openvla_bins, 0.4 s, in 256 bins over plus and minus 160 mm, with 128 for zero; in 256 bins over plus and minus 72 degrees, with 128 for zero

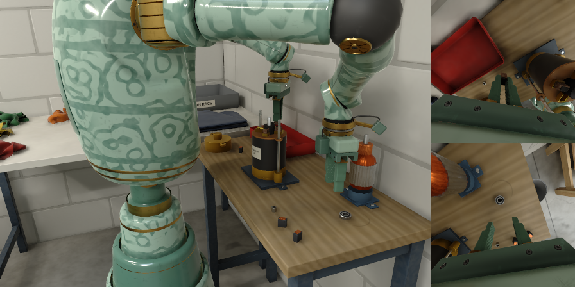R 277 89 780, 5 94 33, 6 33 -94, 39. L 209 -89 1124, 3 94 33, -47 31 -83, 11. Base. Camera 1243, -4 -94 -34

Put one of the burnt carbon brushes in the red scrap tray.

90 72 103 130 159 139 92 149 173 177 128 128 128 0 128 128 128
